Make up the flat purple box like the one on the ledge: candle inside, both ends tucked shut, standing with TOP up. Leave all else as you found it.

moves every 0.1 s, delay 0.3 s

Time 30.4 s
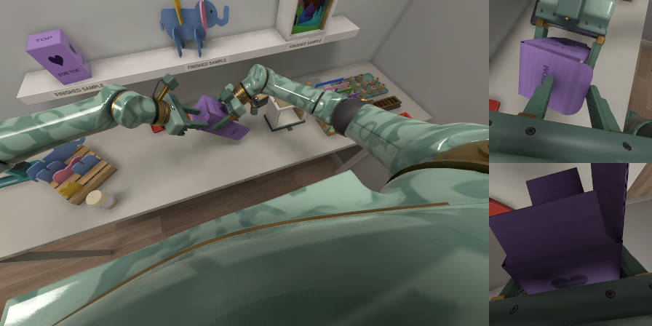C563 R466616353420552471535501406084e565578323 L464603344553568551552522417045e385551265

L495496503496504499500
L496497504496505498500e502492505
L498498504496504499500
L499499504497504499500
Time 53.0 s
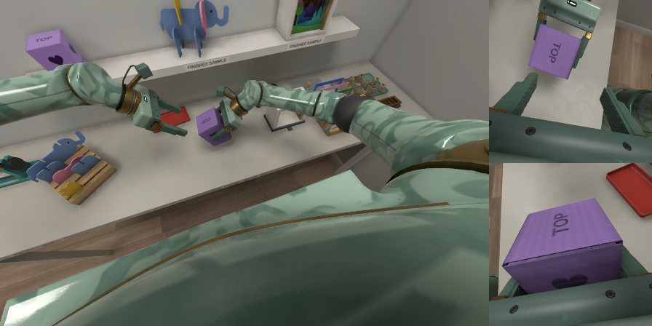C563 R465630352418556484479497598084e568582320 L446598336559577523537500407089e379533261

R500521501497506514500 L485492494e495492491
R500524500 Le499497498
R500519500500501501500
R500512499
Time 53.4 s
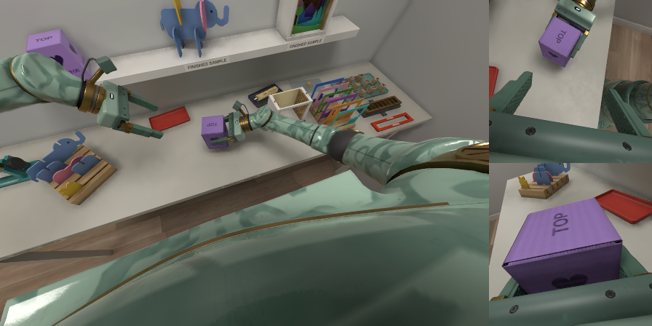C563 R464637353404526495495499600084e564595307 L434592331559577523537499407100e375530254

hold
R500501499
hold
R500500500
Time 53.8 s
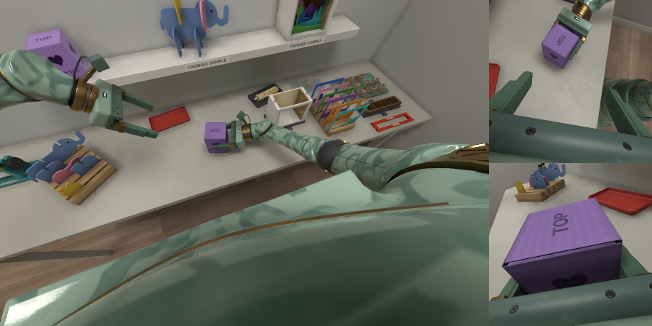C563 R464644352403524497496499600084e560597306 L434591331559577522536499407100e375530253

R500500500500500499526
hold
hold
hold
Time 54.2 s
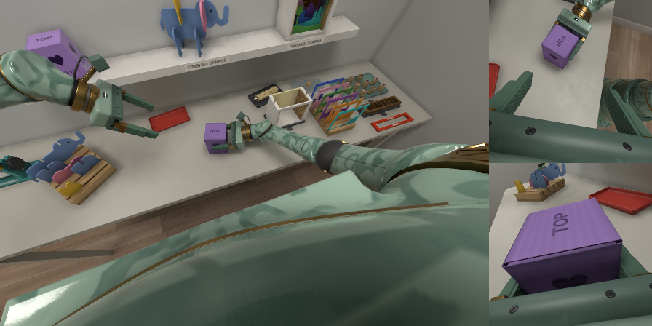C563 R464644352403524497496499600084e560597306 L434591331559577522536499407100e375530254

R502499500
R512496500
R523494500
R530492500
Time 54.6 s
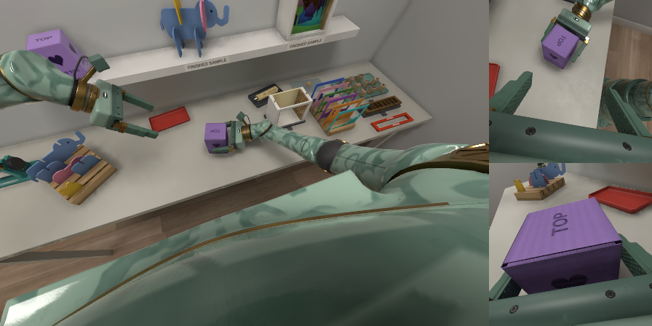C563 R465644353403525497496499600110e560597306 L434591331559577522536499407100e375530254

R532488500
R530480500
R526473500500499501500
R522467500
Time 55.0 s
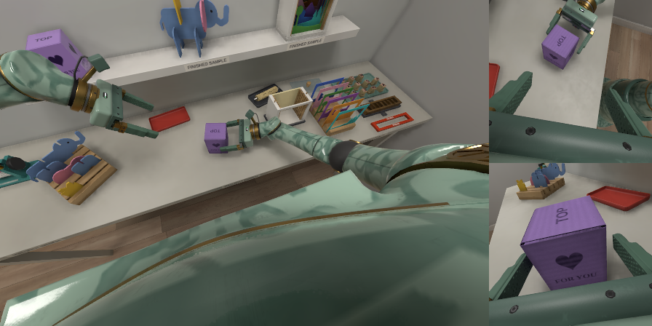C563 R476641353403525497497499600110e572596305 L434591331559577522536499407100e375530254

R519464500
R515467500
R512474499
R507485499
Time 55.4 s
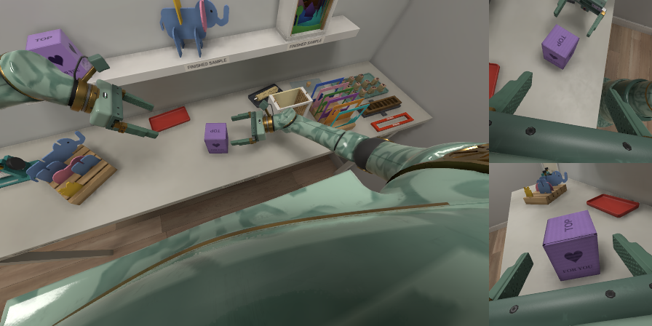C563 R486627353403525496496499600110e586590305 L434591331559577522536499407100e375530254

R502495500
hold
hold
hold
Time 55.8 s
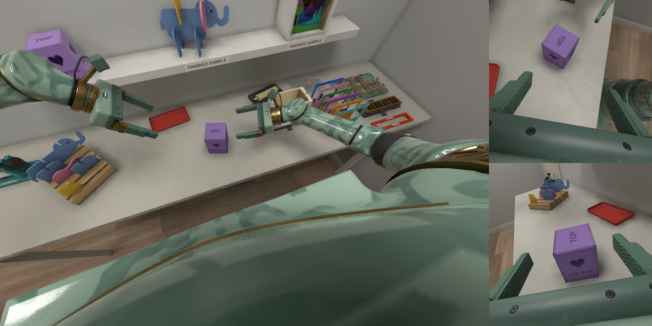C563 R490620353403524496496499600110e591587305 L434591331559577522536499407100e375530254

hold
hold
hold
hold
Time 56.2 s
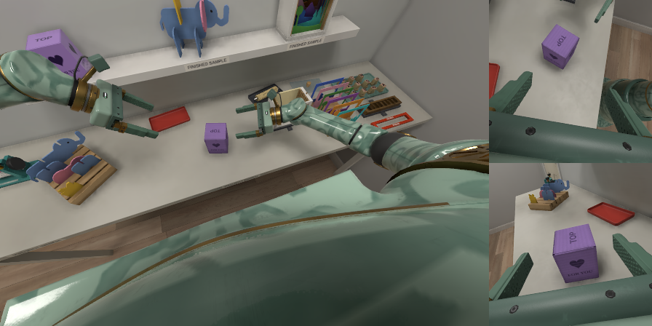C563 R490620354403524496496499600110e591587305 L434591331559577522536499407100e375530254

hold
hold
hold
hold
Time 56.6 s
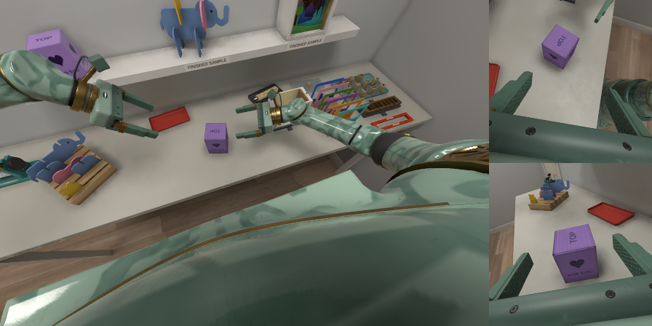C563 R490620354403524496496499600110e591587305 L434591331559577522536499407100e375530254

done
